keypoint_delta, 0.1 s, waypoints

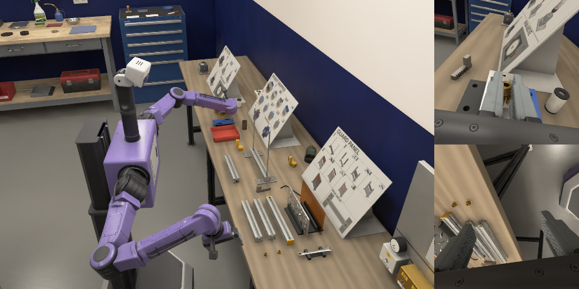R 17 1022 921, 31 90 30, -94 34 -5, 94. L 20 1042 2140, -20 21 96, 98 0 20, 15. Base. Camera 1138, -1 54 84, 100 2 0

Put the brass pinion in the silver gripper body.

R500500500500500500500500499 L500505499485499498514499504 B500500500
